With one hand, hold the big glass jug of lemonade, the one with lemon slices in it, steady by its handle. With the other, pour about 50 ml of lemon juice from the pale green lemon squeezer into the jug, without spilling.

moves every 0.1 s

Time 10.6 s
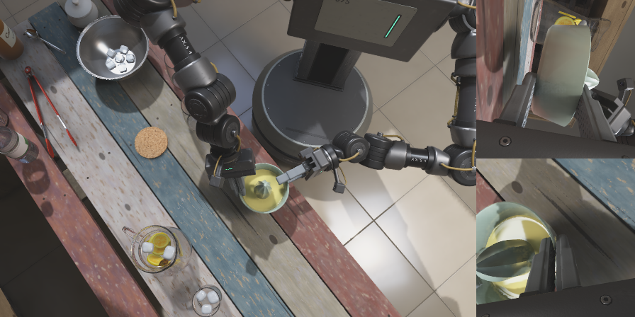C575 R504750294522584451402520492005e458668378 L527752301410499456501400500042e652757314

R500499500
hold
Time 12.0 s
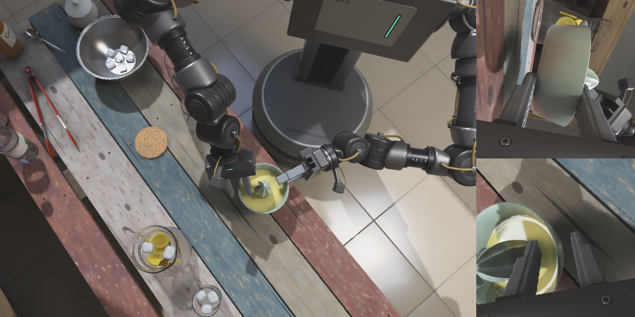C575 R504750294522584451403521492034e458668378 L527752301410500456500400500042e652757313

R498493505
R497487508
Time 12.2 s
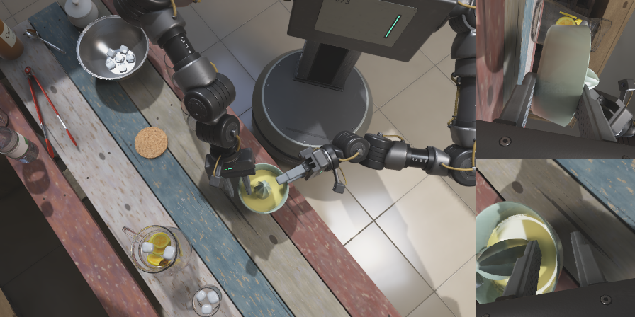C575 R504749295522584451403521492034e458667379 L527752301410500456500400500042e652757313

R496482511
R491478512499501500500
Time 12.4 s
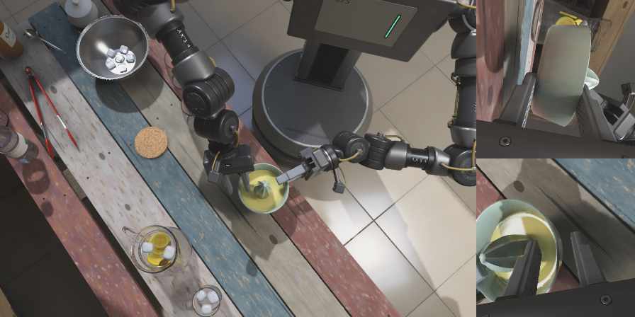C575 R503746297522584451402521492034e458666381 L527752301410500456500400500042e652757313

R483475511497501501500
R472478507494501502500e483499526 L499496500
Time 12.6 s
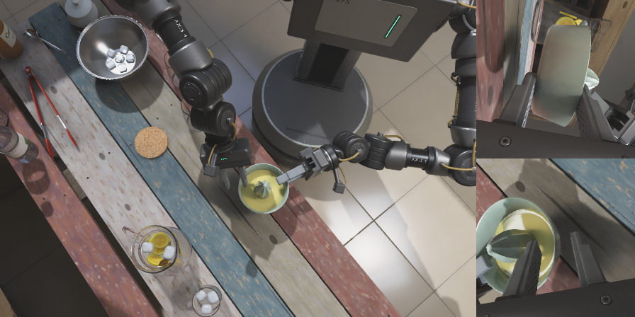C575 R501742299521584449402520492034e456664386 L527752301410500456500400500042e652757313

R464485501492501502500 L498492500500501501500
R458492495491502503500 L495485499501501501500
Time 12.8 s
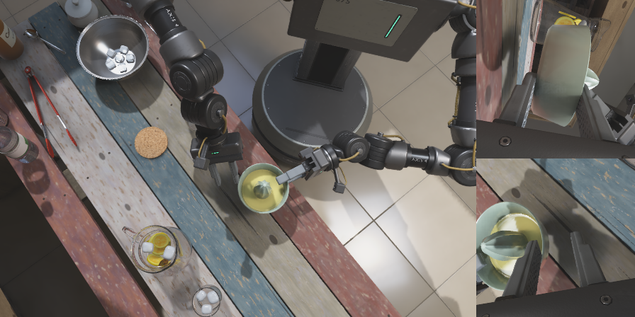C575 R495738299520581445402518492034e452664391 L527751301410500456500400500042e652756313

R456495492490502503500 L493479498502501502500
R457495491490502503500 L491472497503501502500
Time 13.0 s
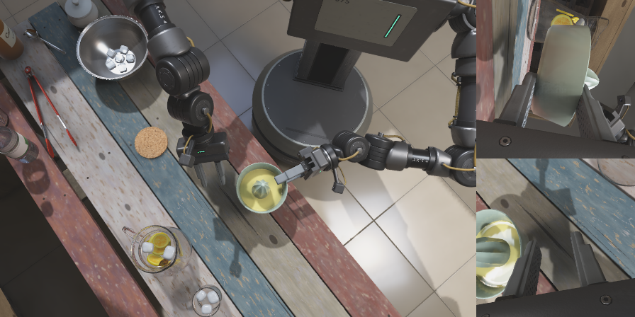C575 R486738298517578440402516492034e449666394 L525748300410500457501400498042e651754312

R457495491490502503500 L488467496504502503500
R456495490490502503500 L484464494506503503500
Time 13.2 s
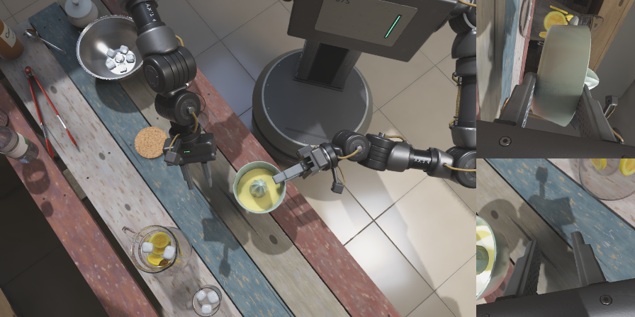C575 R478737296515574435401514492034e445669398 L523743300409500458502400496042e649750310

R457497489490502504500 L480463492507503503500e484467488
R457499488490503504500 L477464490507503503500e480466489
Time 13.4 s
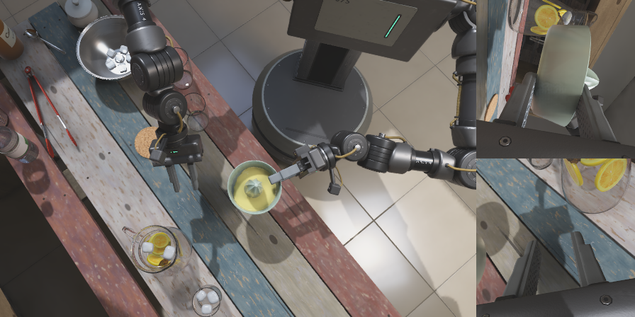C575 R470736295513571430401511493034e443672401 L520736298409500460503400491042e646744308

R458499488490503503500 L474465490507503503500
R458501488490502503500 L473467489507503503500
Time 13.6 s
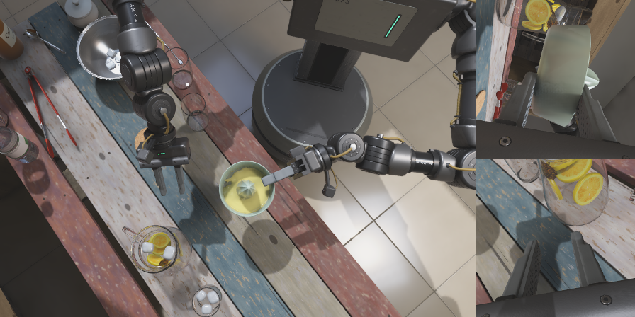C575 R462736292510566426401508494034e441675403 L515730296408501461505401486042e642738306

R458501487490502503500e488522508 L472468490508503503500
R460502486490502503500 L471470490508503504500
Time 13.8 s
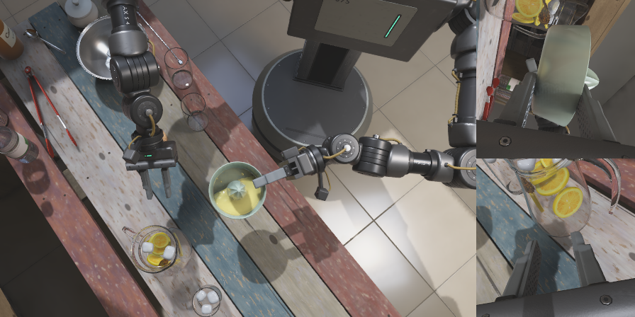C575 R454736290508562422400506494034e438678405 L509724294407502464506402481042e637733305

R461502486491502503500 L471470489508503504500
R465502488492502503500 L472471489507503503500
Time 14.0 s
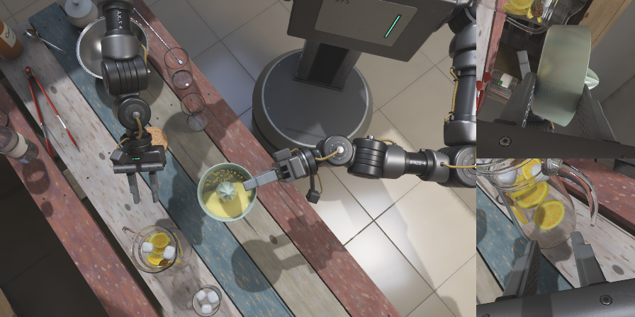C575 R447737287506557418400504495034e437682405 L504719293406502466507403475042e632730305

R470501489493501502500 L473471489507502503500
R478502492494501501500e499505498 L477475491506502503500
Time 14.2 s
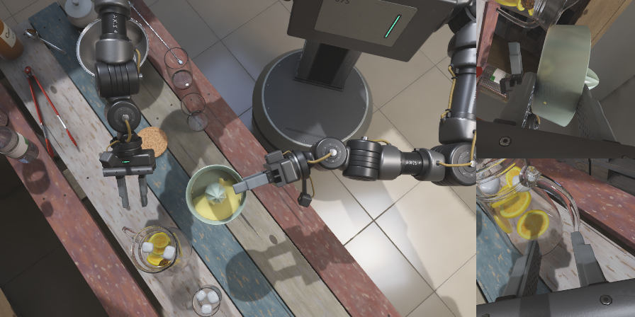C575 R441737285504553416400502496034e436684405 L498713290406502467508405470042e627726306

R483501494496501501500 L480478492505502503500
R489500496497501501500 L485484494504502502500
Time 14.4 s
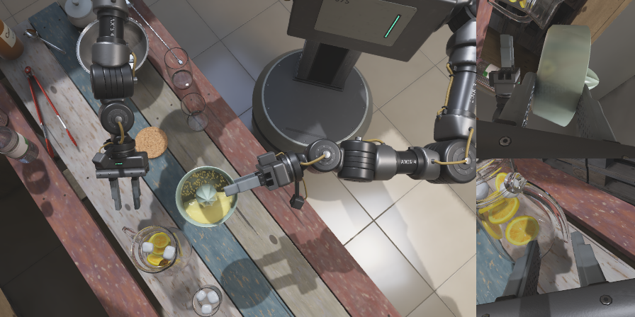C575 R437738284503551414400501497034e436685404 L494709289405502469509406467042e622723307

L489487496503501502500
L494491497
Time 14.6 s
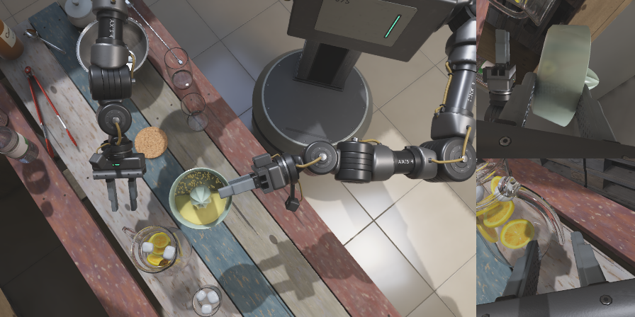C575 R435738283503550413400501497034e436685404 L492707288405502470509407464042e620722307

hold
L500498500500500501500
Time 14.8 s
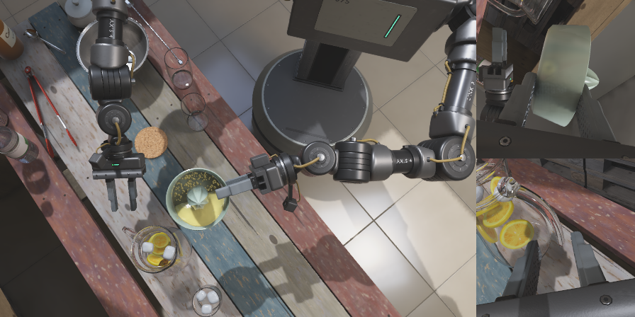C575 R435738283503550413400501497034e436685404 L491706287405502470509407464042e619721308

hold
hold
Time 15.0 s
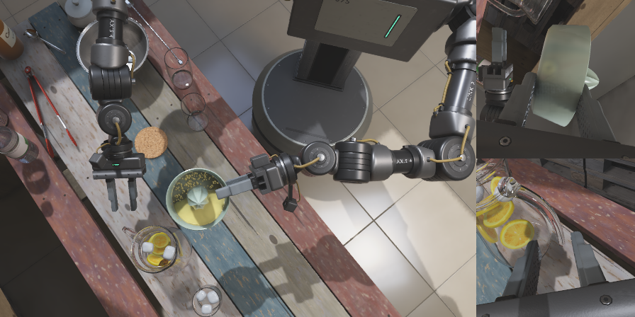C575 R435738283503550413400501497034e436685404 L491706287405502470510407464042e619721308

hold
hold
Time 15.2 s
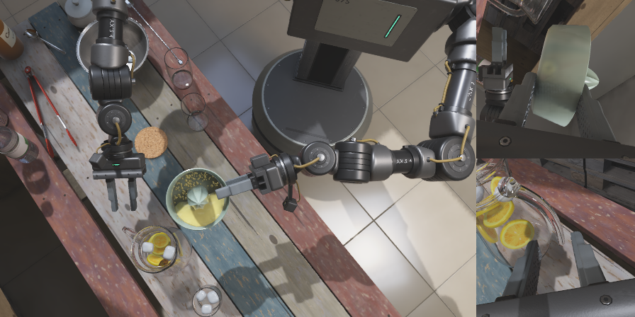C575 R435738283503550413400501497034e436685404 L491706288405502470510407464042e619721308

R501499500 L501498500
hold
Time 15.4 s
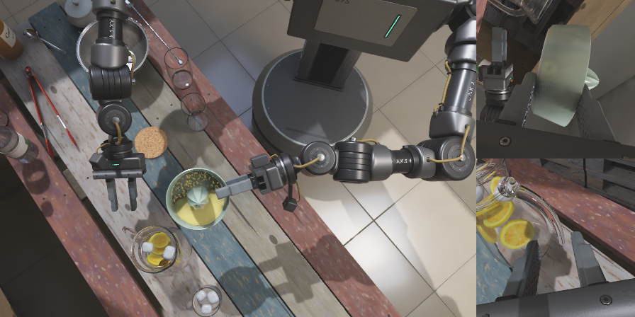C575 R435738283503550413400501497034e436685404 L491706288405502470510407464042e619721308

hold
hold
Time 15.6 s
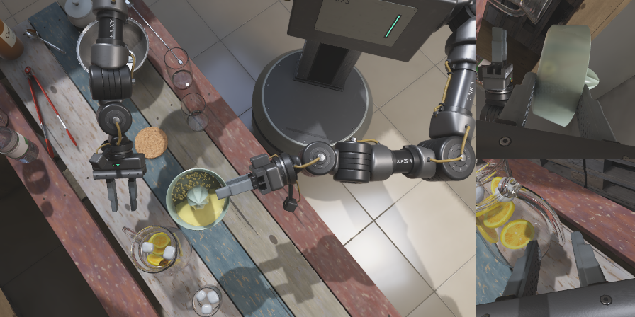C575 R436738283503550413400501497034e436685404 L491706287405502470510407464042e619721308

R501501497 L496499499500500501500
R501504493 L491499497
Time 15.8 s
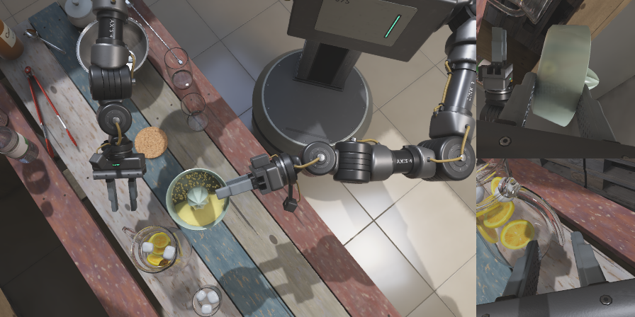C575 R436738283503550413400501497034e436685404 L491706287405502470510407464042e619721308

R501506488500500501500 L483500494501500501500
R500508485 L478500490501500501500
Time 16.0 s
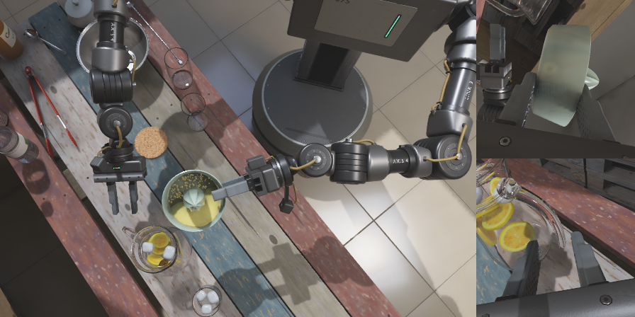C575 R436739281503550413400500497034e437685402 L488706286405502470510408463042e616721309

R500509484e508499480 L472500489
R500509484e510497478 L469500487501500502500
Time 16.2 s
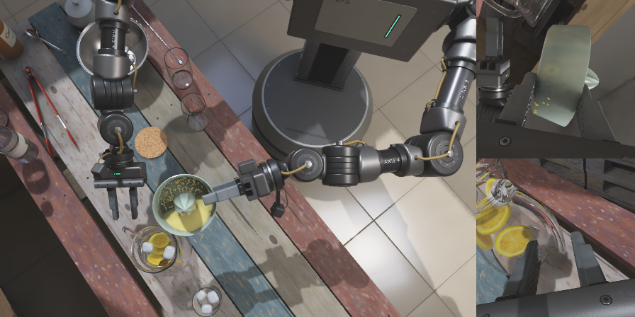C575 R436740278502550413400500497034e438686398 L483706284405502470510408462042e611720311

R501509484e509500480 L468500487501501502500
R501508484 L468500486502501502500
